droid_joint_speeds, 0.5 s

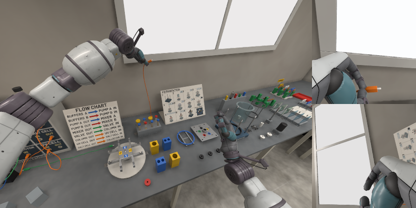R joints -5 33 3 122 32 26 132, 526 -316 1193, 27 55 79, 92 -38 -6, 6, tips 24 39 133, 26 78 135, 8 54 93. L joints 93 28 -60 84 -130 68 -92, 913 1 1317, 26 -62 -74, -92 -38 0, 0, tips 24 -48 133, 28 -64 136, 9 -54 88. Torso joints 541. Base. Camera 152 -6 1536, 81 -6 -58, -7 -100 0

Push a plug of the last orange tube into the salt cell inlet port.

[0.00, 0.00, 0.00, 0.00, 0.00, 0.00, 0.00, 0.95, 0.000, 0.000, 0.000, 0.000, 0.000, 0.000, 0.000, 0.000, 0.000, 0.06, 0.00, 0.17, 0.00, 0.12, -0.09, 0.13, 1.00, 0.000, 0.000, 0.000, 0.000, 0.000, 0.000, 0.000, 0.000, 0.000, 0.000, 0.000, 0.000, 0.000]
